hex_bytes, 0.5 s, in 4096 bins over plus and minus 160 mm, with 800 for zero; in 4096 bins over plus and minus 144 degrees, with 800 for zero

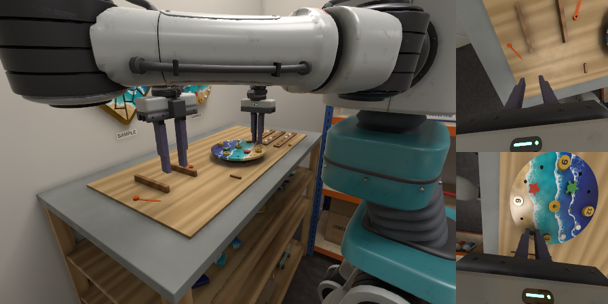R 114 272 870, 0 100 0, -84 0 55, 14. L -136 213 499, 0 100 0, 68 0 73, 37. Base. Camera 334, -1 35 94, 100 2 0

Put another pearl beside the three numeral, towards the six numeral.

8017FF843800800800D0D800800800800800800B5F800800800
